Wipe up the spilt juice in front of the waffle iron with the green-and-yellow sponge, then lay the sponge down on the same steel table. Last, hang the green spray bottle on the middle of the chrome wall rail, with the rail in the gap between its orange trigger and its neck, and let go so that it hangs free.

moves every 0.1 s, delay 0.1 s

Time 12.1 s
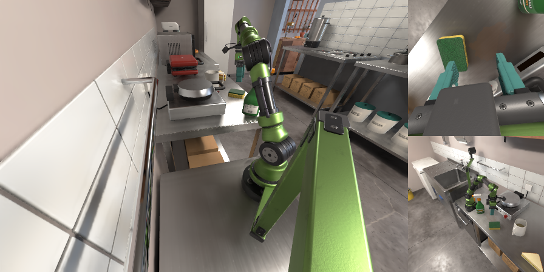C539 R551565448510599498465502406064e542525375

R495463463498500498500
R495463463498501498500
R495463463498501498500
R500465462498501498500
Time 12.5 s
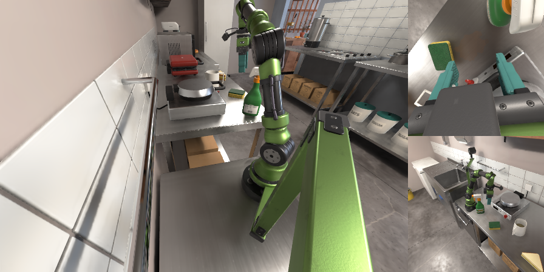C539 R549547431513599496465501406064e546517360

R506469461498501498500
R514479464498501498500
R518489470
R513496482499500499500
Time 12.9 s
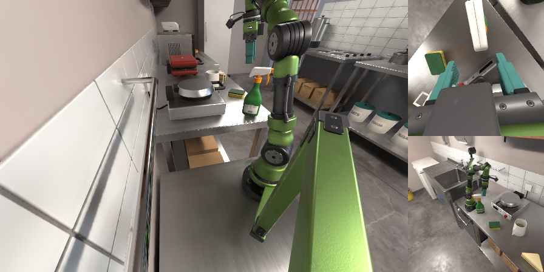C539 R554537416515599494463500407064e555513349

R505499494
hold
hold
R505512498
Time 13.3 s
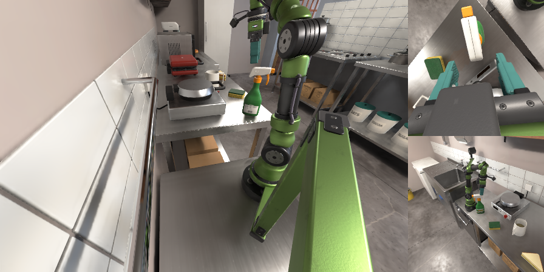C539 R555537414516599494464500407064e556512348

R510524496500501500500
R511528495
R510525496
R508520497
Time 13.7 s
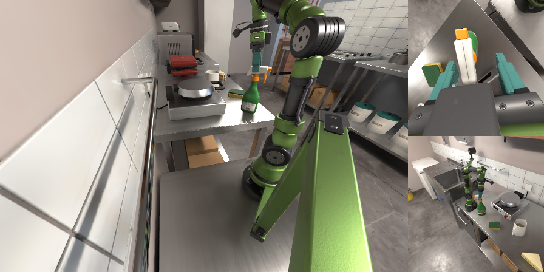C539 R559547413516599494463500407064e564511343

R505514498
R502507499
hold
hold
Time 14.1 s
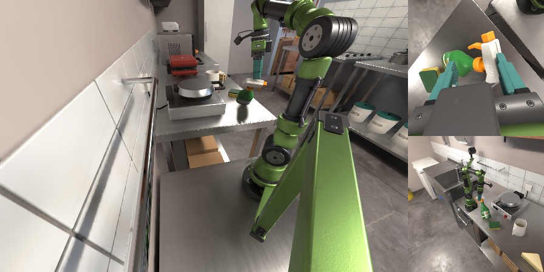C539 R560551412516599494463500407064e566511341

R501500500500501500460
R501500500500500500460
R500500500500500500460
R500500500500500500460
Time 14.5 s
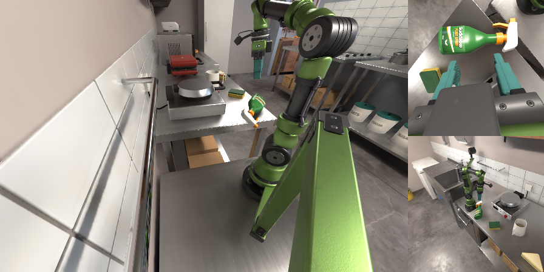C539 R561551412516599494463500407043e566511341

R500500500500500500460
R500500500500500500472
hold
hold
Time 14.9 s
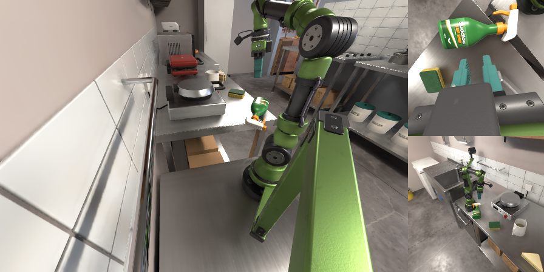C539 R561551412516599494462500407024e566511341

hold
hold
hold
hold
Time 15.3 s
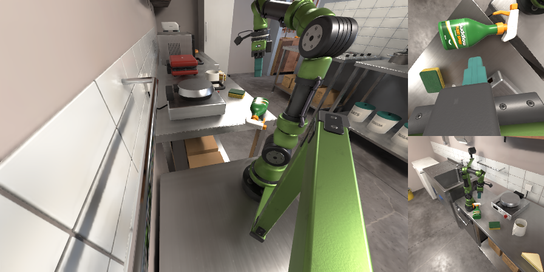C539 R561551412516599494462500407000e566511341

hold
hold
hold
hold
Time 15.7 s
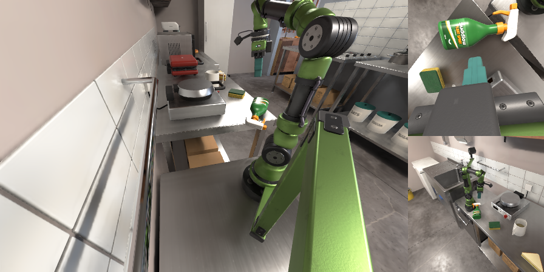C539 R561551412516599494462500407000e566511341

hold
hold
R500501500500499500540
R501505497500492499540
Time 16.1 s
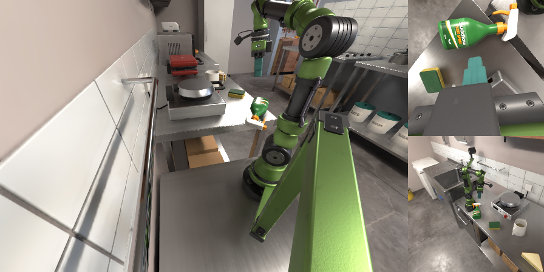C539 R561552412516599494463500407000e567511341

R501510493500485499540
R500513491500482499540
R500514491500482500540
R500513492500481500539e525504491
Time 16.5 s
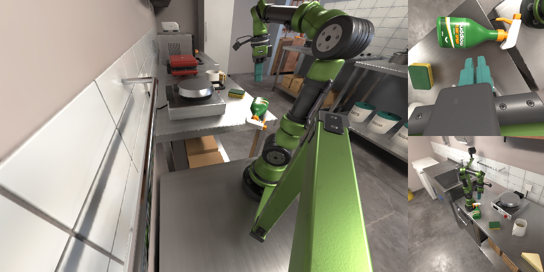C539 R561557409518598498486501401022e574512337

R501513492500481499500
R500514491500482499500
R500513491501482499500
R500513492501481500500
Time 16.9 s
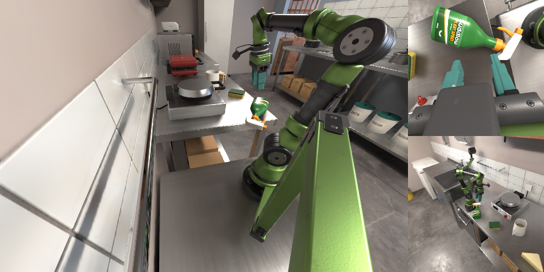C539 R561562406519598503510501401046e582513335

R501513492500481499500
R501513491500482499500
R500513491500482499500
R499514491500481500500
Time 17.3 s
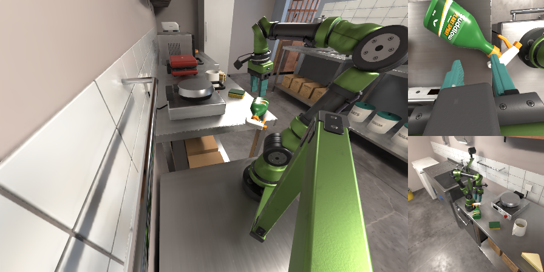C539 R561568402519598510540501408046e592517331

R499514492500481500500
R500513492500482499500e520510497
R500513491500482499500
R500513491500481499500
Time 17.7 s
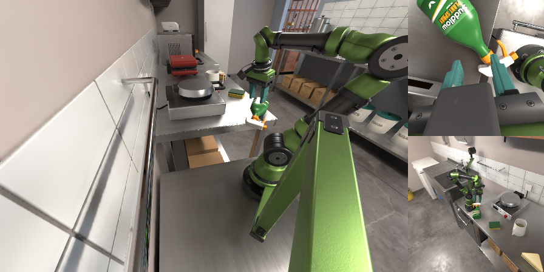C539 R561574398516598515564501423046e600521329

R500513491500482499500
R500513492500482499500
R499513492500481500500
R499514491500481500500e519514499
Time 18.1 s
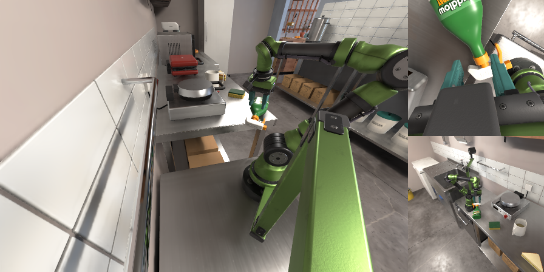C539 R561579395513597519580500441046e606524328

R500513491500483499500e518513500
R500508495500490499500
hold
hold
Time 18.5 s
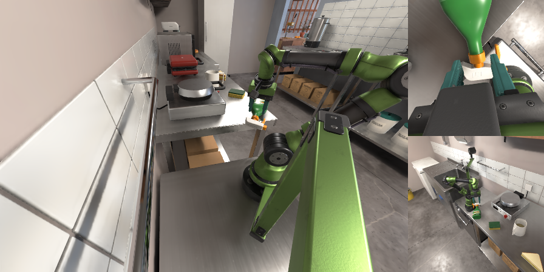C539 R561583392510597521591500458046e612529327

hold
R502511502
R503523504
R503527505499500501500
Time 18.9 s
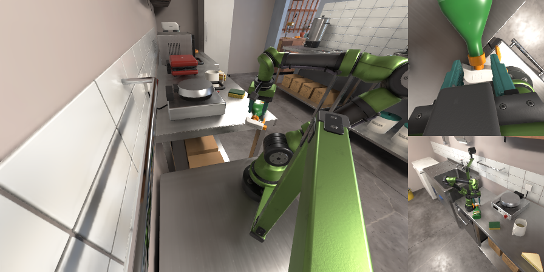C539 R561588393510597521591500457046e612529328

R503523505
R502518503e503501506
R501513502
hold
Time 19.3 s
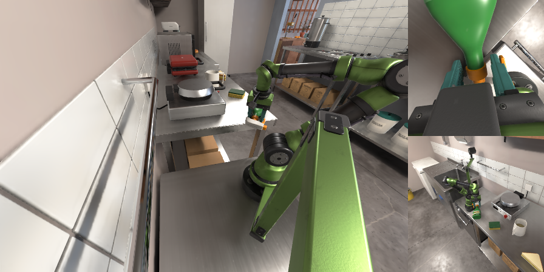C539 R562596394509598520591500458046e613529330

hold
R501500500
R500500500500500500460
R500500500500500500460
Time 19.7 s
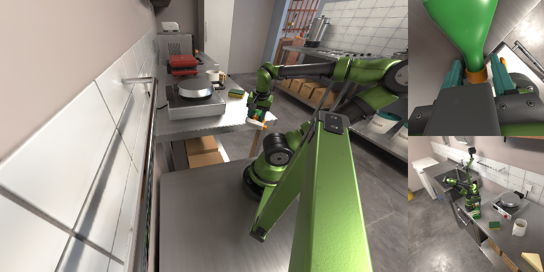C539 R562596395509597520591500458046e613529330

R500500500500500500460
hold
R500500500500500500460
R500500500500500500490
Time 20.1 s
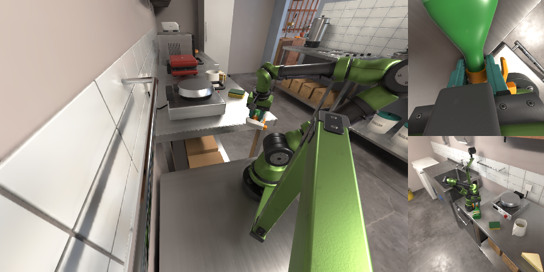C539 R562596395509597520591500458033e613529330

R500500500500500500490
R500500500500500500490
hold
hold
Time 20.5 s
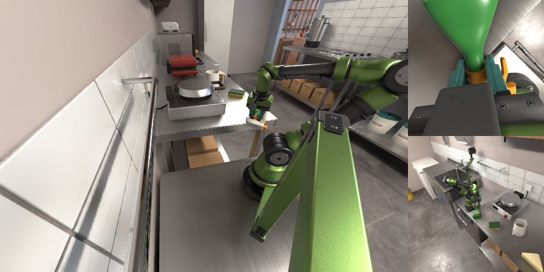C539 R562596395509597520591500458033e613529330

hold
hold
R500496500498498498500
R501490501496495496500
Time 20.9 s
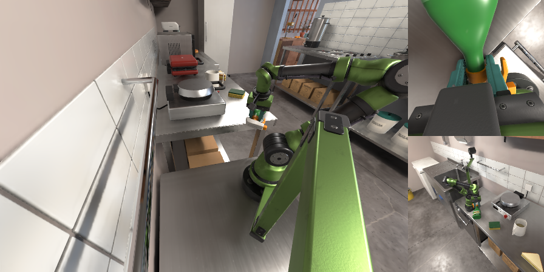C539 R562596394510598519591499458033e612528330

R501482501493492494500
R501475501491489492500
R500472502490487490500
R500470503490487490500e477485510
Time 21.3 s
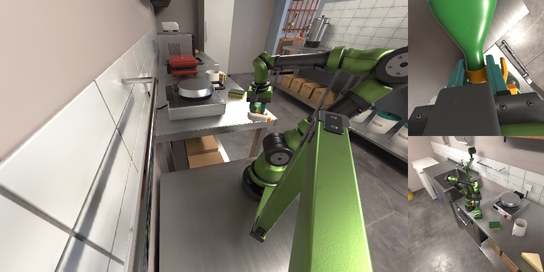C539 R563587395519598508595484473033e605523334

R501471503490488490500
R501471503490488490500
R502472503491488490500
R502473504491487490500
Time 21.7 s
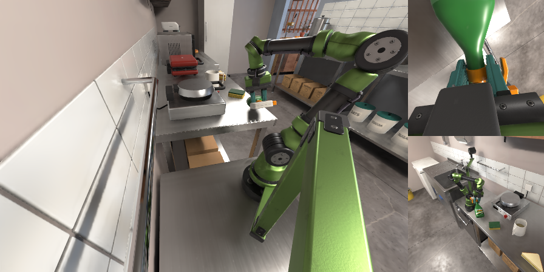C539 R563576396530595497595470492033e596518336

R501475505490487489500
R501476505490488489500
R501477505491488490500
R501478505491487490500
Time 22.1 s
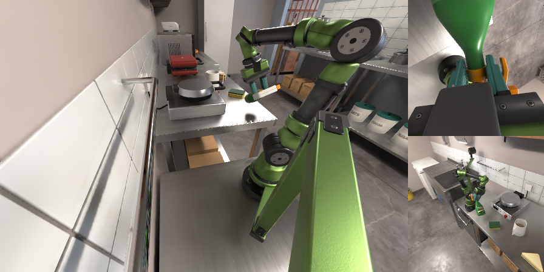C539 R564565398546588489588456517033e579513339

R501480506490487490500
R501482506490488490500
R502485506490488490500
R501487507490487490500
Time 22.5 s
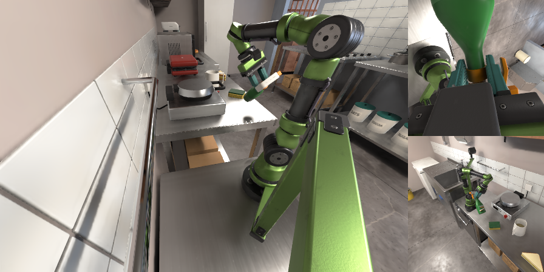C539 R565558400561578485576449540033e568511341

R501489507490487490500
R501490507490488490500
R501493507490488490500
R501495507490488490500
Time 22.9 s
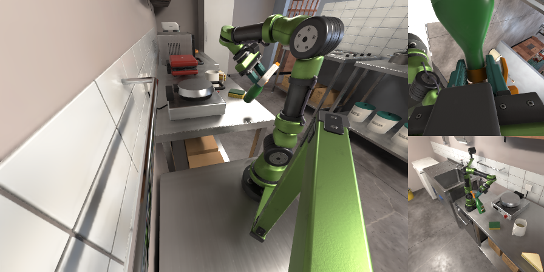C539 R565554403574566485559447561033e560512343

R500497507490487490500
R500497507491487490500
R500497507491488490500
R500498507490488490500
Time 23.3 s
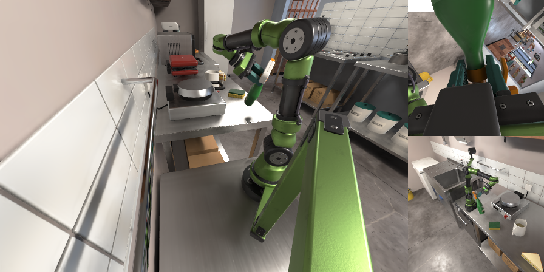C539 R565553406585552491538451578033e555512344

R500498507490488491500
R500498508490488491500
R500499508490488490500
R500499507490488490500
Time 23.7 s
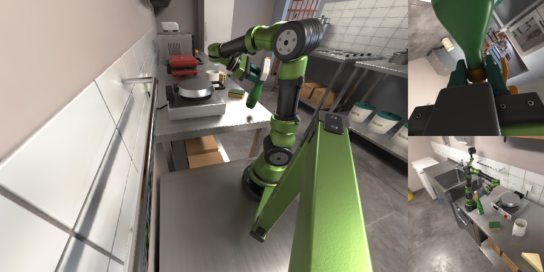C539 R565553409592539499517461591033e552512345

R499499507490488490500
R499499507490488490500
R499499507489488490500
R500499506489488490500
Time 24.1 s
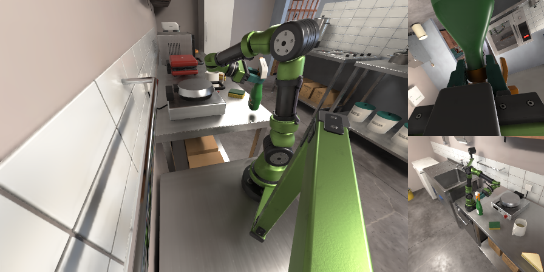C539 R565553411596528510498473596033e551513345

R500500506490488490500
R499500506490488490500
R498500506489488490500
R499500506489489491500
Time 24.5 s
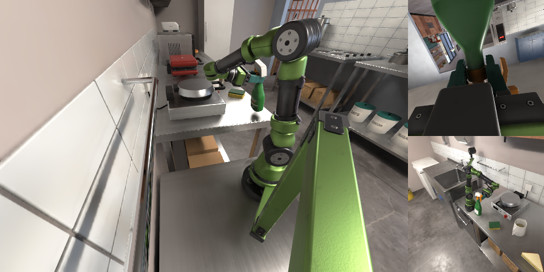C539 R565553414596515525476493597033e553512343

R500500503493493494500
hold
hold
hold
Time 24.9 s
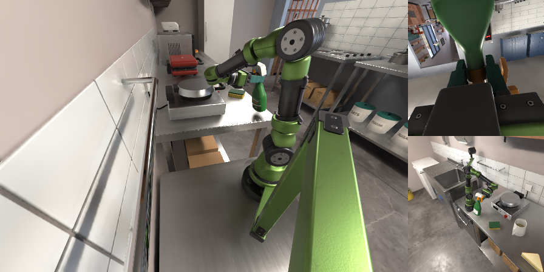C539 R565553415595512530469501595033e554512343

R501502501498500507500
R503505501496500515500
R503506501495500518500
R503507501495500516500
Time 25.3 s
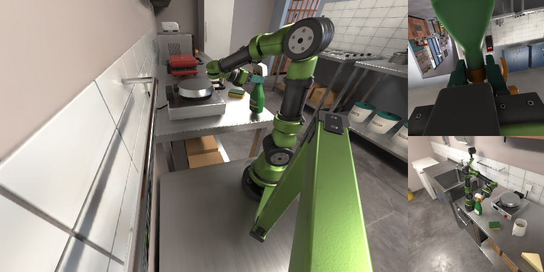C539 R566555415592527529469500595033e558512342

R502507501497500510500
R501507500499500504510
R500505500500500501507
hold
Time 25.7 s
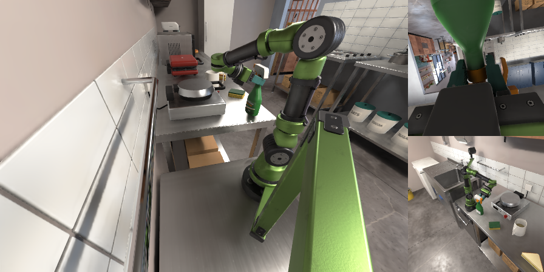C539 R566558415587540528469500595042e562511342

hold
hold
hold
R489499496
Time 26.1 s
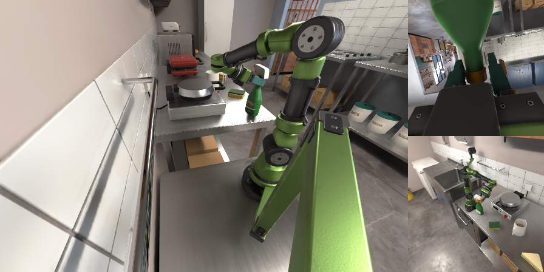C539 R566558416587540528469500595040e562511342

R478499492
R474497490501501501500
R477494491502504503500
R484492493504508507500
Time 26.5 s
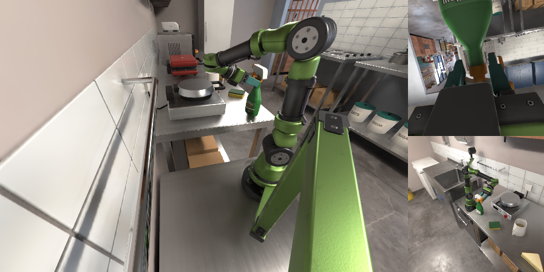C539 R557557412587542527472498596040e558512342

R490491495505511511500
R495489497506512512500
R496488498506512512500
R495488497507513512500
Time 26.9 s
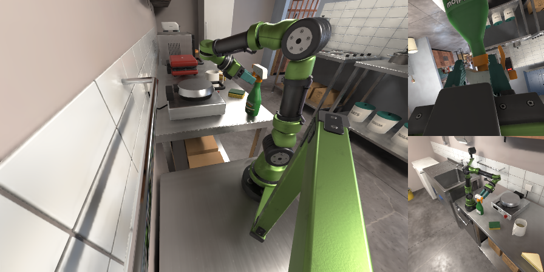C539 R553552410582554516489486599040e556512343

R495488497507513512524
R496488497506512512500
R496489498506512512500
R497489498506513512500
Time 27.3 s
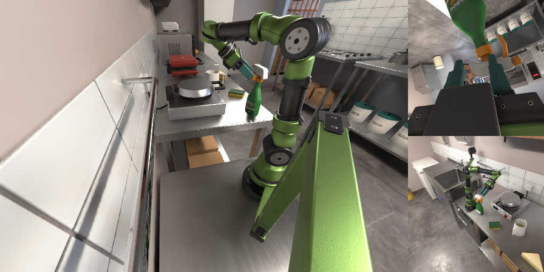C539 R551547409574567508511477597048e556512343

R498490498506513512500
R499491498507512512500
R500492498507512512500
R501492498506513512500
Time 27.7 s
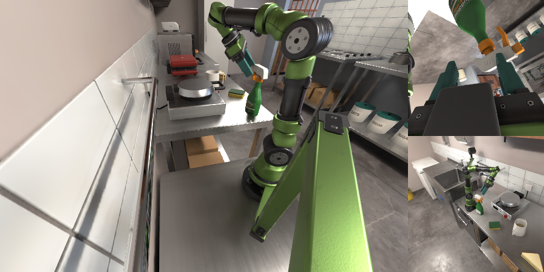C539 R551544408563578503530472591064e557512343

R503493499506513512500
R504494499506512512500
R505494499507512512500
R506495499507513512500
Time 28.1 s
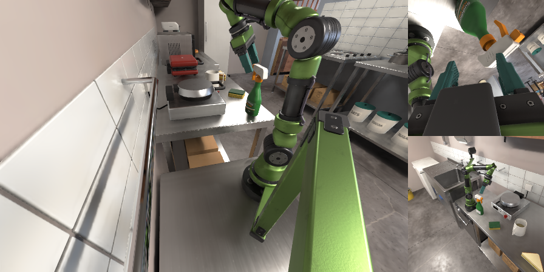C539 R552541408548588500552472581064e560511343

R507496499506513512500
R509497500506512512500
R510498500506512512500e523501496
R511498500506512512500e526502495
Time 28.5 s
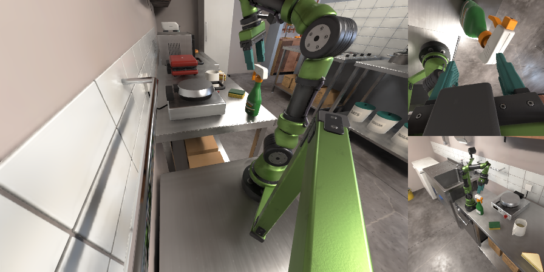C539 R555539407532595501570476567064e567511341

R511498500506512512500
R512498500507513512500
R511498500507513512500
R511497501506512512500
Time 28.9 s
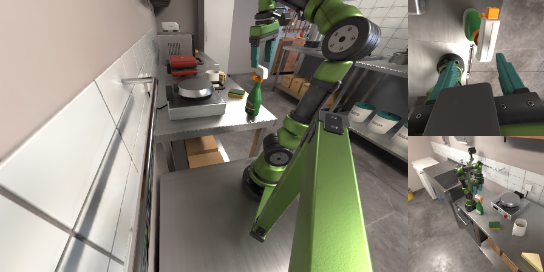C539 R560538407515599506585484550064e578512339

R512497501506512512500
R512498501507512512500
R511498501506512511500
R507498500504508507500
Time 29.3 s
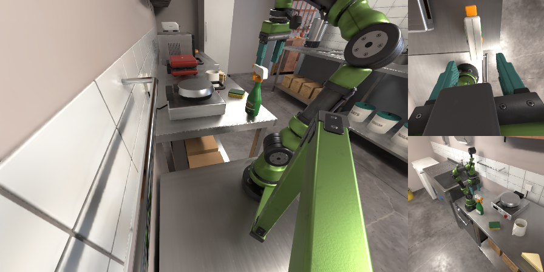C539 R566537408497599515595498531064e591516334

hold
R500500500
hold
R499502501
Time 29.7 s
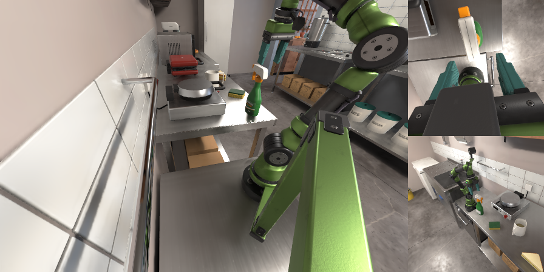C539 R566537408495598517596500528064e592517333

R496511507
R493522512
R493527511
R496526507e510504504
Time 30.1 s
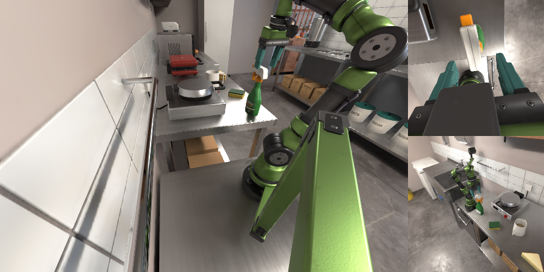C539 R564543411496599517596499529064e593517335

R498520505
R499514503
R500507501
R500503500
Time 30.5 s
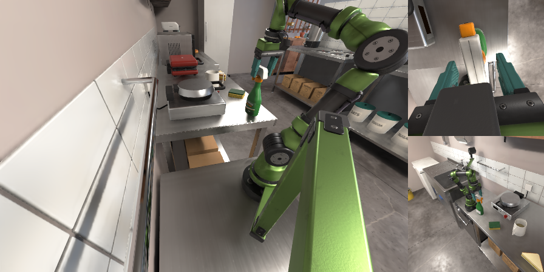C539 R563551413495598517596500529064e596518336

hold
R500500500500499500460
R500499500500500500460
R500499500500500500460
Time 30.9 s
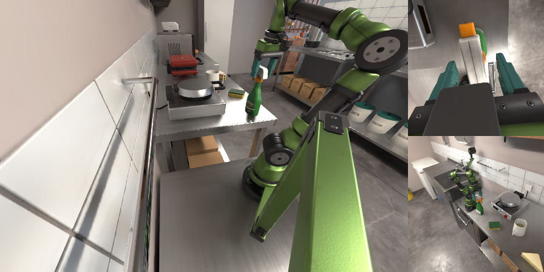C539 R563551413495598517596500529064e596518336

hold
hold
R500500500500500500460
R500500500500500500463
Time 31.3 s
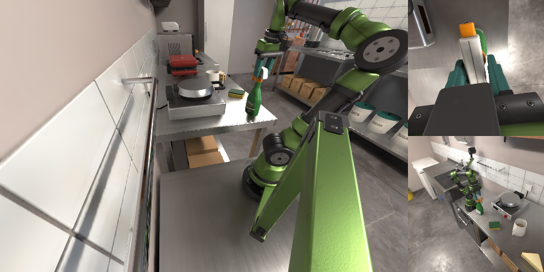C539 R563551413495598517596500529030e596518336

hold
hold
hold
hold
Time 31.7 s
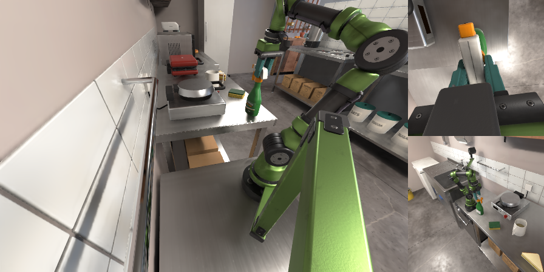C539 R563551413495598517596500529028e596518336

hold
R497485496500494501500
R492472490501488501500
R482471480502485502500
